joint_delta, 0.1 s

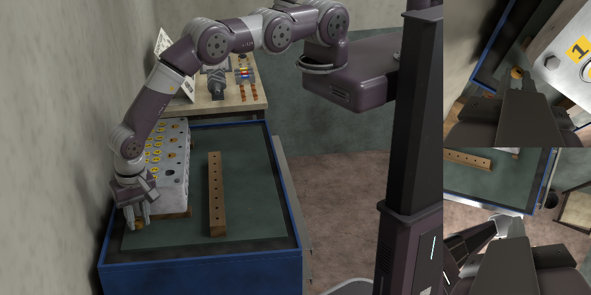R joints -43 16 28 96 37 27 -77, 343 161 272, 2 40 -92, 100 -4 0, 0. L joints 92 86 -12 62 9 44 -99, 65 729 51, 10 1 -99, -1 -100 -1, 26. Torso joints 959. Base. Camera -854 950 736, 78 -39 -48, -48 -87 -8

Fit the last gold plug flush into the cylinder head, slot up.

R501499501501501500498500 L499411507590505476661474 B500500500
